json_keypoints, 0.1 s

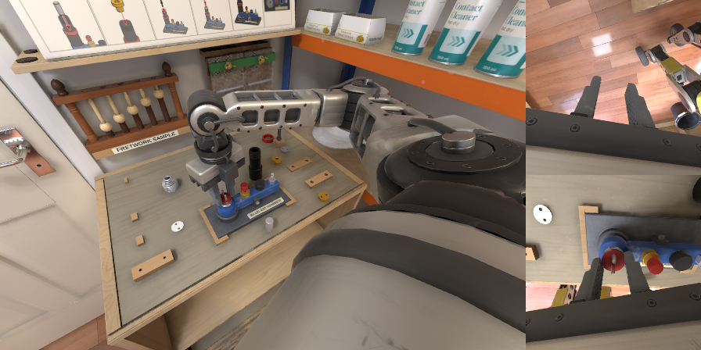R 372 -242 99, -1 0 -100, 0 -100 0, 30. L 310 309 239, 0 0 -100, -71 -70 0, 35. Base. Head -49 44. Camera 94 -62 472, 47 -54 -69, -75 -66 0
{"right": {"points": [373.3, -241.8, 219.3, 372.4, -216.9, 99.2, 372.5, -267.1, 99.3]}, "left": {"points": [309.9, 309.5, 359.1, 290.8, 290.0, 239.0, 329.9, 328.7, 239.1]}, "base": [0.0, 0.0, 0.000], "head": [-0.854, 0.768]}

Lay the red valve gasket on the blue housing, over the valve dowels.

{"right": {"points": [373.3, -241.8, 213.8, 372.3, -219.3, 93.8, 372.6, -264.7, 93.9]}, "left": {"points": [310.2, 309.4, 359.0, 291.1, 289.9, 238.9, 330.2, 328.6, 239.0]}}
